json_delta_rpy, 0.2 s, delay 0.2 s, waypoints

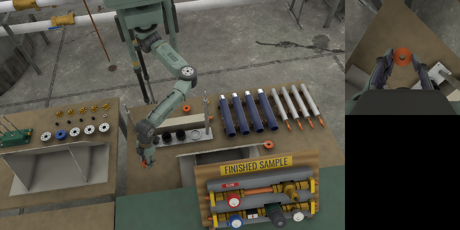R 854 -97 775, 15 -19 -97, -78 -63 0, 45. Base. Camera 1526 138 2007, -61 -5 -79, 10 99 -13

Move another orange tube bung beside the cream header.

{"arm": {"position": {"x": -37.4, "y": 15.1, "z": 5.0}, "rotation": {"roll": -0.1, "pitch": 0.5, "yaw": -9.5}, "grip": 0.30}, "base": {"forward": 0.1, "left": -0.4, "turn_left": 0.0}}
